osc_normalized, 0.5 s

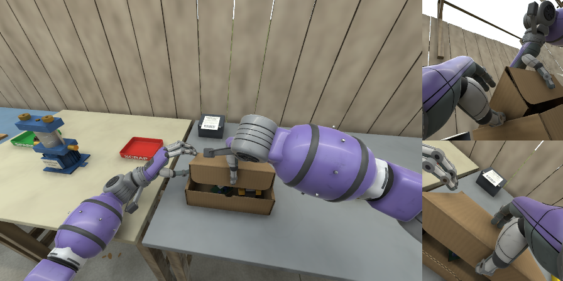R 546 4 909, 5 1 -100, 99 15 5, 79, tips 16 -2 124, 21 92 125, 4 92 125, -13 92 122. L 553 132 902, 41 -87 -28, -28 17 -94, 53, tips 15 -13 125, 21 -82 126, 4 -82 125, -12 -83 122. Base. Head 8 37. Camera 184 12 1281, 79 12 -61, 15 -99 0

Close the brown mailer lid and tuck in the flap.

[-0.049, -0.003, -0.062, 0.025, -0.159, 0.001, -0.29, 0.000, 0.022, 0.001, 0.000, 0.000, 0.000, 0.000, 0.000, 0.000, 0.000, 0.000, 0.000, 0.000, 0.000, 0.000, 0.000, 0.000, 0.000, -0.47, -0.001, 0.001, -0.006, 0.000, 0.000, 0.000, 0.000, 0.000, 0.000, 0.000, 0.000, 0.000, 0.000, 0.000, 0.000, 0.000, 0.000]
